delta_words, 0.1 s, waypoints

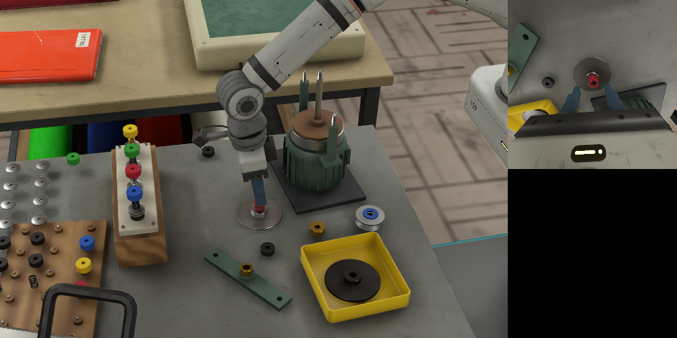R 6 955 1087, 15 99 1, -10 0 99, 45. Base. Camera 1020, 0 64 77, 100 0 0

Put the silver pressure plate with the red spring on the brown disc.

R left 1 up 1 tipaway 3 ccw 16 tipright 12 B500500500
